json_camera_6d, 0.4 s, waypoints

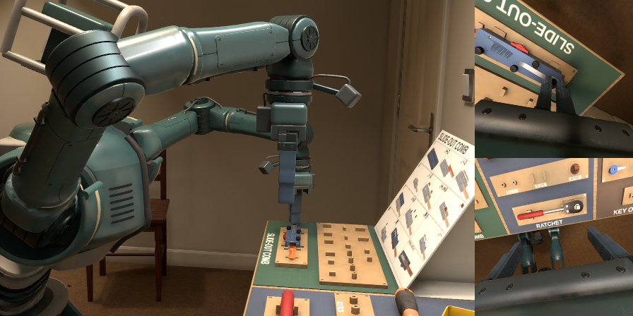R 71 39 821, -2 98 18, -8 17 -98, 110. L 140 148 1392, -2 98 18, -19 -18 97, 9. Base. Camera 432, 2 -98 -18
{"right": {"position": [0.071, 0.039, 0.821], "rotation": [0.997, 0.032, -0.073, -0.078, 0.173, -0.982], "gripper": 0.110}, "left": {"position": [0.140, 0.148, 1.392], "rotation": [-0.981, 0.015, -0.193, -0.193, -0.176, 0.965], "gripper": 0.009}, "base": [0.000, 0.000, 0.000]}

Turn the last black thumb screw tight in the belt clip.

{"right": {"position": [0.071, 0.039, 0.822], "rotation": [0.997, 0.032, -0.073, -0.078, 0.173, -0.982], "gripper": 0.110}, "left": {"position": [0.141, 0.148, 1.393], "rotation": [-0.703, -0.131, 0.699, 0.711, -0.110, 0.695], "gripper": 0.000}, "base": [0.000, 0.000, 0.000]}
